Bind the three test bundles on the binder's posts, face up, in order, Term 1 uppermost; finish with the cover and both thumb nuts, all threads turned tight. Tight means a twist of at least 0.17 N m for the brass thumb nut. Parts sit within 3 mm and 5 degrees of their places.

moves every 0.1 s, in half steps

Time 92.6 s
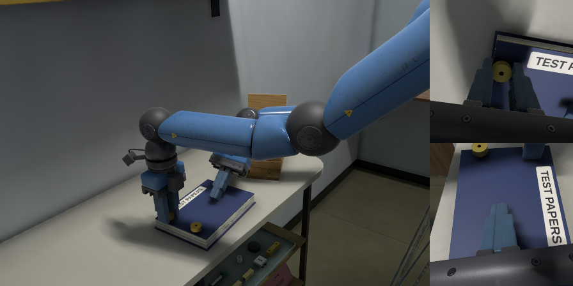C524 R496622439456562436414489549000e601575471 L470624423500600500558500582024e543559393

L500502500500506500500
L500502500500546500500
L500502500500588500500
L500502500500604500500
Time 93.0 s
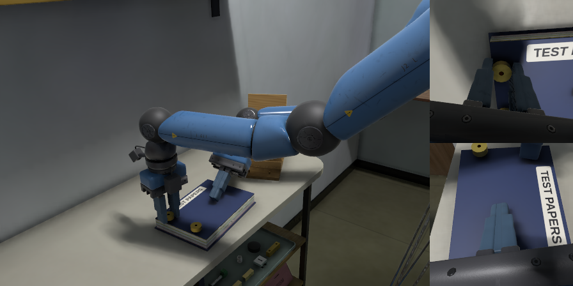C524 R496622439456562436414489549000e601575471 L470624423500600500582500558024e543559393

L500502500500608500500
L500502500500610500500
L500502500500608500500
L500502502500608500500
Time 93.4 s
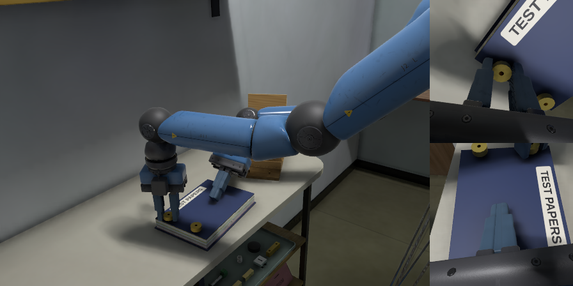C524 R496622439456562436414489549000e601575471 L470624423500600500598500479024e543559393

L500502502500610500500
L500502500500610500500
L500502500500608500500
L500502500500608500500
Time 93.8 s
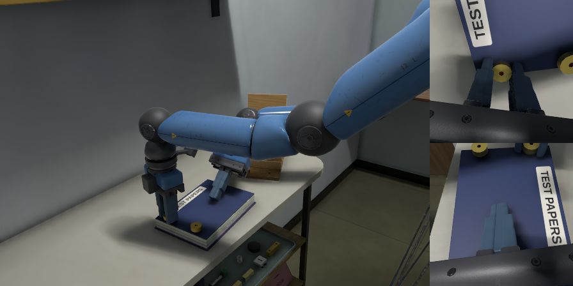C524 R496622439456562436414489549000e601575471 L470624423500600500551500414024e543558393

L500502500500610500500
L500502500500610500500
L500502500500608500500
L500502500500608500500
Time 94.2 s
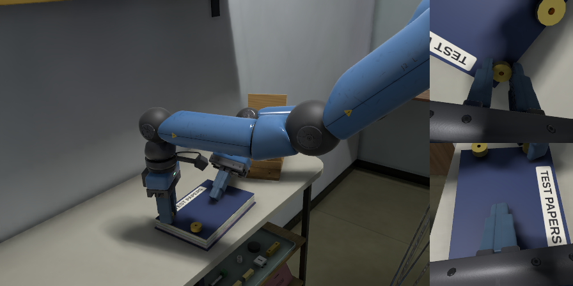C524 R496622439456562436414489549000e601575471 L470624423500600500471500404024e543558393

L500502500500610500500
L500502500500608500500
L500502500500608500500
L500502500500610500500
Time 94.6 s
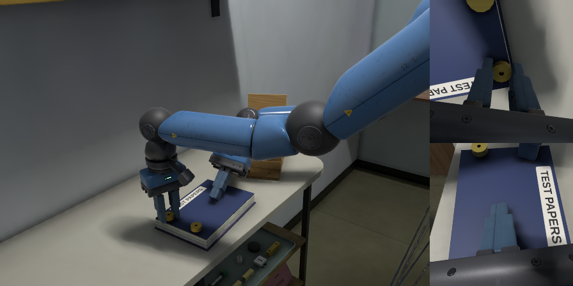C524 R496622439456562436414489549000e601575471 L470624423500600500410500457024e543559393

L500502500500610500500
L500502500500608500500
L500502500500608500500
L500502500500608500500
